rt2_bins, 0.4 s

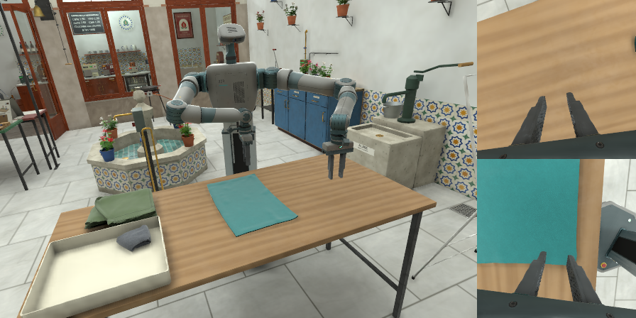R 400 86 122, 0 0 -100, -96 -28 0, 40. L 602 514 123, 0 0 -100, 27 -96 0, 40. Base. Camera 1804 196 728, -92 -10 -39, -8 99 -7

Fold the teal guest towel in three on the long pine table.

0 128 128 128 128 128 128 175 128 128 128 128 128 128 175 167 64 173
